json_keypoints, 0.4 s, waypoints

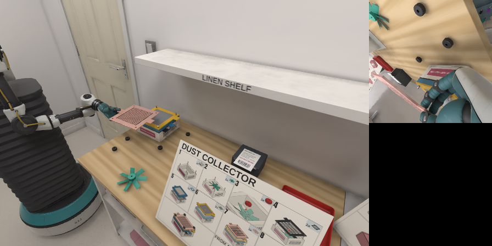R 405 -483 159, 44 -80 40, 11 -40 -91, 1, tips 16 40 123, 23 55 124, 6 56 123, -10 43 56, -22 42 51. Base. Camera 67 -1345 647, 57 61 -55, 72 -69 -1
{"arm": {"points": [352.6, -387.0, 111.1, 404.2, -479.4, 168.8, 406.4, -487.6, 149.9], "thumb": [16.4, 39.7, 123.1], "index": [23.4, 55.3, 123.8], "middle": [5.9, 55.5, 123.1], "ring": [-9.8, 43.1, 56.1], "little": [-21.7, 41.7, 50.7]}, "base": [0.0, 0.0, 0.000]}

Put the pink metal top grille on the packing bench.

{"arm": {"points": [278.1, -399.4, 76.6, 333.1, -489.5, 134.4, 335.5, -497.5, 116.2], "thumb": [16.4, 61.2, 112.4], "index": [22.0, 47.8, 121.0], "middle": [5.7, 49.8, 120.5], "ring": [-10.0, 43.3, 56.0], "little": [-21.0, 40.9, 51.4]}}
